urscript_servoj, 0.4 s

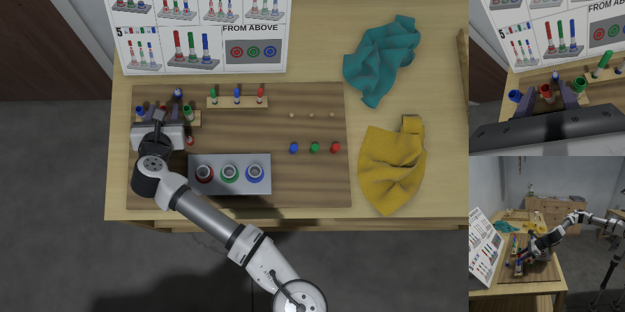R joints 55 90 -94 108 -141 59 70, 901 -9 86, 81 -1 -58, -1 -100 0, 44. Torso joints 544. Base. Camera 573 -183 1001, 23 1 -97, -3 -100 -2
servoj([0.9553, 1.5642, -1.6371, 1.8830, -2.4664, 1.0303, 1.2140])
rq_move(152)
set_torso([0.544])
set_base([0.000, 0.000, 0.0000])

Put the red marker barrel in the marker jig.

rq_move(238)
